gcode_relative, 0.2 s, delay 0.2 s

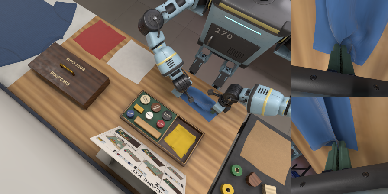R 377 -76 24, -37 8 -93, 90 -20 -38, 2. L 385 133 23, 9 -2 -100, -97 21 -9, 2. Base. Camera 926 -31 969, -37 -19 -91, -56 82 6

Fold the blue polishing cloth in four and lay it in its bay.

T1 G91 G1 X0.4 Y-0.2 Z0.0 A0.0 B0.0 C0.0 S5.3
T2 G91 G1 X1.2 Y-0.1 Z0.5 A0.0 B0.6 C0.0 S4.9
